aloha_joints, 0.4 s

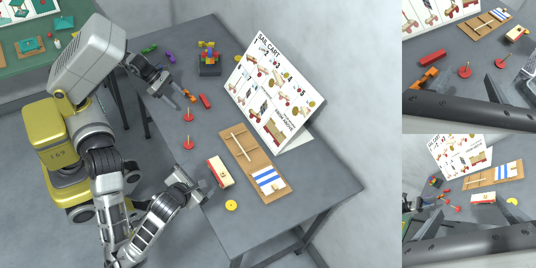R joints -20 45 71 136 -75 91 11, 299 -352 232, 71 48 -52, 31 -87 -39, 110. L joints 41 52 -50 133 -126 57 17, 411 67 97, 47 -63 -62, -80 -61 0, 66. Torso joints 336. Base. Camera 56 -831 1186, 27 52 -81, 89 -45 0
[0.713, 0.900, -0.874, 2.316, -2.199, 0.996, 0.290, 0.60, -0.355, 0.789, 1.232, 2.372, -1.302, 1.588, 0.192, 1.00, 0.336, 0.000, 0.000, 0.000]

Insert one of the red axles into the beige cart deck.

[0.617, 0.845, -0.920, 2.255, -2.373, 0.934, 0.318, 0.60, -0.355, 0.789, 1.233, 2.373, -1.302, 1.588, 0.192, 1.00, 0.336, 0.000, 0.000, 0.000]
